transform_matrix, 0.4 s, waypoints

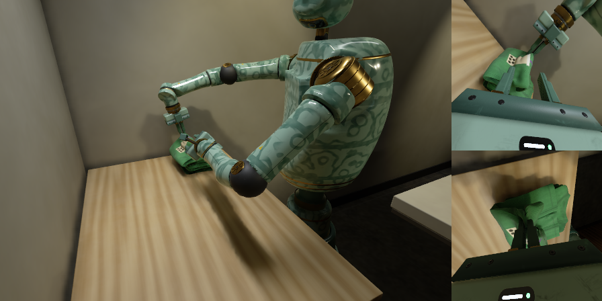R 574 -251 157, -24 -9 -97, -84 -48 25, 5. L 495 -95 179, 49 -85 -20, -58 -49 65, 48. Base. Camera 282 847 560, 7 -91 -40, -100 -8 0
right matrix: 0.490 -0.838 -0.241 0.574 -0.871 -0.483 -0.089 -0.251 -0.042 0.253 -0.967 0.157; gripper: 0.005
left matrix: 0.647 -0.583 0.491 0.495 0.202 -0.490 -0.848 -0.095 0.735 0.648 -0.199 0.179; gripper: 0.048
base: 0.000 0.000 0.000

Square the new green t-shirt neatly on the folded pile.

right matrix: 0.489 -0.838 -0.242 0.574 -0.871 -0.483 -0.089 -0.251 -0.042 0.254 -0.966 0.157; gripper: 0.004
left matrix: 0.711 -0.502 0.493 0.455 0.262 -0.461 -0.848 -0.078 0.653 0.731 -0.196 0.156
